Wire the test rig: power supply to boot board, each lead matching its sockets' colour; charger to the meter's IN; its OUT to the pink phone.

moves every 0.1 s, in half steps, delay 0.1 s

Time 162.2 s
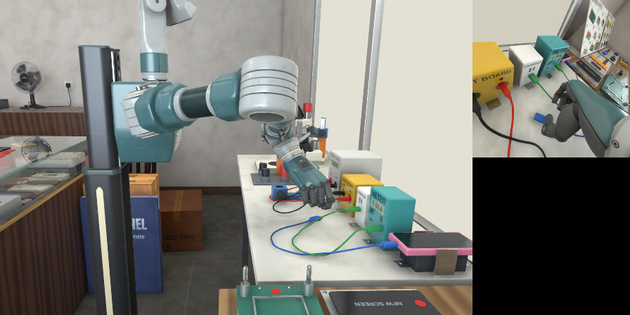C513 R550582456518598509550499414015t517526606i517568608m507544574r490541566l478539560e515506400

R496520511
hold
hold
hold
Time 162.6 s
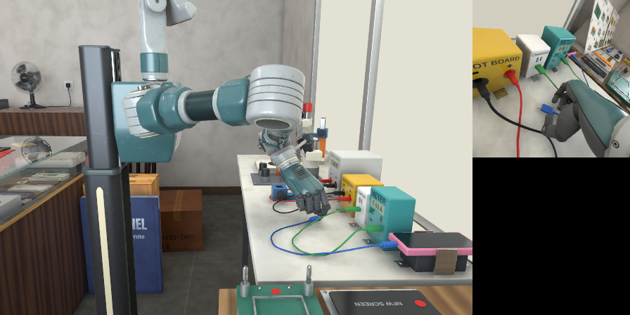C513 R550586458518598510551499414015t517526606i517568608m507544574r490541566l478539560e516508401

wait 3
R499500503
hold
hold
R499498503
hold
hold
R498500501
R501502497500498500500
R502506495499496503500
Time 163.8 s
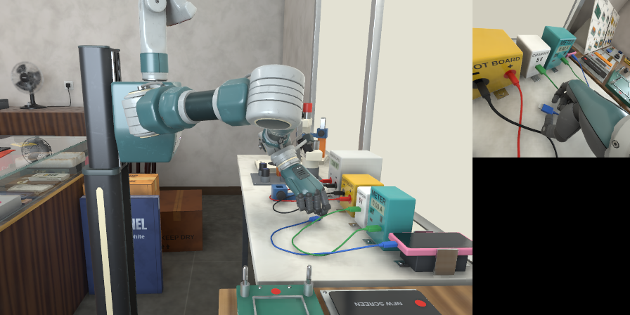C513 R550586458518598510551499414015t517526606i517568608m507544574r490541566l478539560e516508401

R502508495499494503500
R499510498
R498510501
R499510503
